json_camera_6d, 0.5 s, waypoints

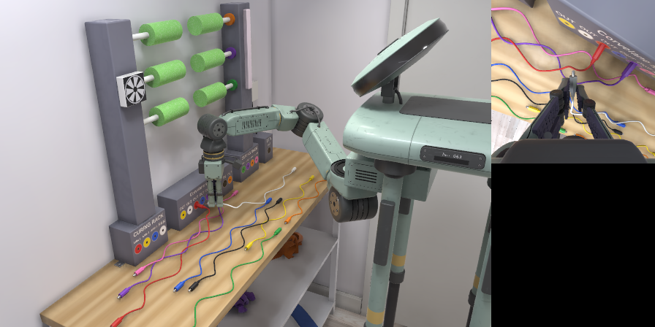R -94 117 1380, 2 92 40, 4 -40 91, 11. Base. Camera 753, -3 -92 -40
{"arm": {"position": [-0.094, 0.117, 1.380], "rotation": [-0.999, -0.001, 0.048, 0.045, -0.402, 0.915], "gripper": 0.011}, "base": [0.000, 0.000, 0.000]}

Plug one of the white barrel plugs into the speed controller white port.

{"arm": {"position": [-0.124, 0.129, 1.381], "rotation": [-0.912, -0.151, 0.383, 0.411, -0.372, 0.832], "gripper": 0.000}, "base": [0.000, 0.000, 0.000]}
